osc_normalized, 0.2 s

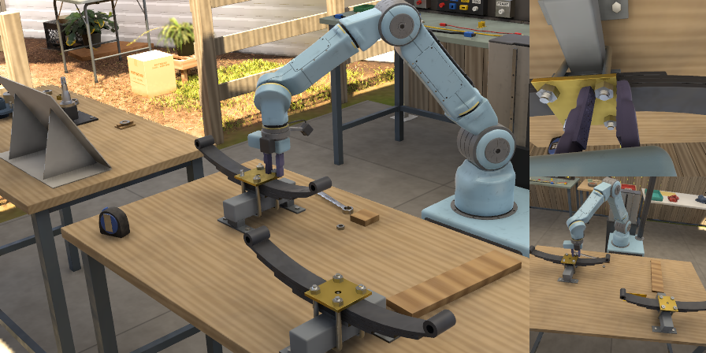R 521 -266 123, 1 0 -100, -14 99 0, 25. Camera 1645 1115 824, -57 -73 -37, -77 64 -7

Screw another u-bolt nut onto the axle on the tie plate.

[-0.023, -0.018, 0.002, -0.004, 0.000, 0.613, 0.31]
